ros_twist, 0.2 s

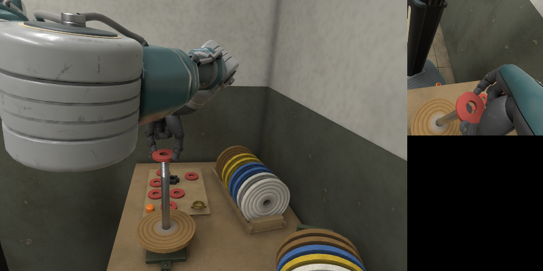R 334 -216 282, -5 -3 -100, -43 90 0, 31, tips 15 16 124, 15 79 125, 7 45 65, -10 43 57, -22 41 52. Base. Camera 135 -718 527, 48 80 -36, 86 -50 4

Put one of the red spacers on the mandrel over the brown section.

twist: {linear: {x: 0.003, y: 0.008, z: -0.038}, angular: {x: 0.00, y: 0.00, z: 0.00}}
gripper: {position: 0.016}
thumb: {thumb_x: 0.000, thumb_y: 0.000, thumb_z: 0.000}
index: {index_x: 0.000, index_y: 0.000, index_z: 0.000}
middle: {middle_x: 0.000, middle_y: 0.000, middle_z: 0.000}
ring: {ring_x: 0.000, ring_y: 0.000, ring_z: 0.000}
little: {little_x: 0.000, little_y: 0.000, little_z: 0.000}
cmd_vel: {linear: {x: 0.000, y: 0.000}, angular: {z: 0.00}}
